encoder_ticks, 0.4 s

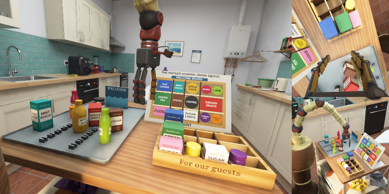R joints 25 22 29 90 -1 38 -94, 555 -244 166, 0 -1 -100, -94 35 0, 78. Torso joints 361. Base. Camera 39 -360 288, 95 22 -22, 24 -97 7
2330,2299,2383,3077,2040,2477,983,78,361,0,0,2048

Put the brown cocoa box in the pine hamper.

2232,2263,2410,3129,2047,2436,1277,78,361,0,0,2048
